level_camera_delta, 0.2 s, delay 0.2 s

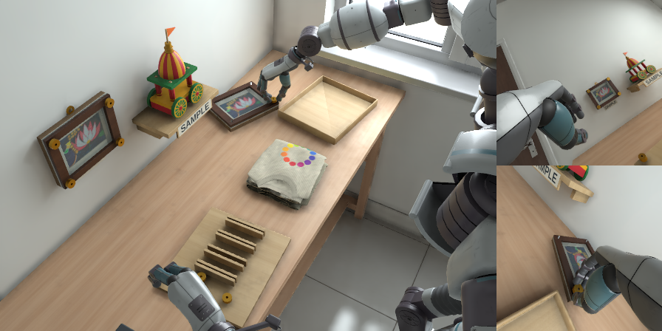R 83 1058 1418, 1 100 0, -99 1 10, 15, tips 21 41 152, 33 77 154, 9 78 154. L -171 865 517, -56 64 53, 46 77 -44, 24, tips 21 -35 153, 30 -80 155, 6 -80 155. Base. Camera 1112, -1 71 71, 100 1 0

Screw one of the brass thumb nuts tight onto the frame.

R500502500500539500485t502513496i499494498m500494497 L500500500500500500499t500500500m500500500
